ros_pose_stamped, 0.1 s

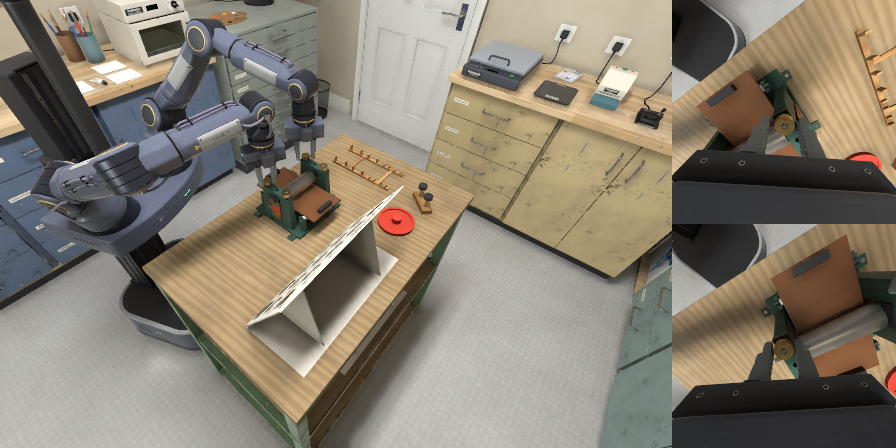R 524 37 151, -1 0 -100, 70 72 0, 28. L 584 189 151, 0 0 -100, 86 52 0, 36. Base. Camera 914 -609 777, -18 65 -74, 95 30 4
right_pose: {position: {x: 0.5237, y: 0.0373, z: 0.1510}, orientation: {x: -0.375, y: -0.927, z: 0.002, w: 0.002}}
right_gripper: {position: 0.0275}
left_pose: {position: {x: 0.5838, y: 0.1886, z: 0.1513}, orientation: {x: -0.491, y: -0.871, z: 0.002, w: 0.000}}
left_gripper: {position: 0.0362}
base: {forward: 0.0000, left: 0.0000, turn_left: 0.000}

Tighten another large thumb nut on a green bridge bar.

right_pose: {position: {x: 0.5238, y: 0.0378, z: 0.1507}, orientation: {x: -0.354, y: -0.935, z: -0.002, w: 0.004}}
right_gripper: {position: 0.0159}
left_pose: {position: {x: 0.5840, y: 0.1891, z: 0.1515}, orientation: {x: -0.468, y: -0.884, z: 0.002, w: 0.001}}
left_gripper: {position: 0.0162}
base: {forward: 0.0000, left: -0.0001, turn_left: 0.000}
